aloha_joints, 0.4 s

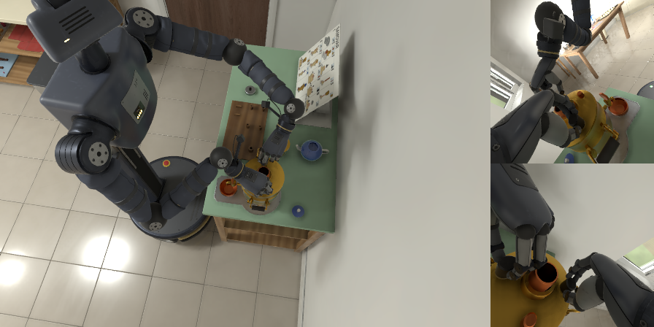R joints 21 14 -38 113 -13 -89 49, 541 -110 256, 20 -5 -98, 96 -21 21, 20, tips 15 29 124, 24 65 125, 6 65 125, -10 43 56, -22 42 51. L joints 63 21 -70 64 112 -74 -80, 539 12 255, -7 -19 -98, 36 91 -21, 20, tips 15 -31 124, 24 -66 125, 6 -64 125, -10 -43 56, -22 -42 51. Torso joints 826. Base. Camera 542 -484 1313, -7 40 -92, 98 19 1
[1.103, 0.358, -1.230, 1.112, 1.949, -1.294, -1.400, 0.20, 0.015, -0.031, 0.124, 0.024, -0.066, 0.125, 0.006, -0.064, 0.125, -0.010, -0.043, 0.056, -0.022, -0.042, 0.051, 0.372, 0.250, -0.665, 1.967, -0.231, -1.553, 0.861, 0.21, 0.015, 0.029, 0.124, 0.024, 0.065, 0.125, 0.006, 0.065, 0.125, -0.010, 0.043, 0.056, -0.022, 0.042, 0.051, 0.826, 0.000, 0.000, 0.000]

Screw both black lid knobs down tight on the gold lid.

[1.096, 0.375, -1.229, 1.144, 1.942, -1.269, -1.367, 0.06, 0.015, -0.032, 0.123, 0.024, -0.066, 0.124, 0.006, -0.064, 0.125, -0.011, -0.043, 0.056, -0.021, -0.042, 0.051, 0.371, 0.261, -0.662, 1.973, -0.211, -1.538, 0.844, 0.07, 0.015, 0.030, 0.124, 0.024, 0.065, 0.125, 0.007, 0.065, 0.125, -0.010, 0.043, 0.056, -0.021, 0.041, 0.051, 0.826, 0.000, 0.000, 0.000]
